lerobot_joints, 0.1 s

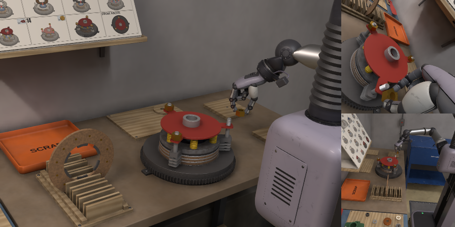R joints 151 79 30 111 -72 -51 -16, 463 -262 169, 1 0 -100, 79 61 1, 10, tips 13 24 104, 13 55 105, 5 38 53, -9 36 47. Torso joints 781. Base. Camera -341 631 676, 71 -57 -41, -60 -80 8
{"j1.pos": 150.6, "j2.pos": 79.5, "j3.pos": 30.4, "j4.pos": 110.5, "j5.pos": -71.8, "j6.pos": -51.2, "j7.pos": -16.0, "grip.pos": 12, "thumb_x.pos": 13.2, "thumb_y.pos": 23.9, "thumb_z.pos": 104.3, "index_x.pos": 12.6, "index_y.pos": 54.9, "index_z.pos": 104.9, "middle_x.pos": 5.4, "middle_y.pos": 37.5, "middle_z.pos": 53.1, "ring_x.pos": -8.7, "ring_y.pos": 35.5, "ring_z.pos": 47.1, "t1.pos": 780.6, "forward.pos": 0.0, "left.pos": 0.0, "turn_left.pos": 0.0}

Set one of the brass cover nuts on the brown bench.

{"j1.pos": 151.9, "j2.pos": 94.8, "j3.pos": 33.7, "j4.pos": 116.1, "j5.pos": -86.8, "j6.pos": -59.9, "j7.pos": -8.0, "grip.pos": 0, "thumb_x.pos": 14.7, "thumb_y.pos": 39.9, "thumb_z.pos": 99.2, "index_x.pos": 15.0, "index_y.pos": 39.5, "index_z.pos": 99.9, "middle_x.pos": 5.4, "middle_y.pos": 37.0, "middle_z.pos": 53.8, "ring_x.pos": -8.6, "ring_y.pos": 35.1, "ring_z.pos": 47.9, "t1.pos": 780.4, "forward.pos": 0.1, "left.pos": 0.1, "turn_left.pos": 0.0}
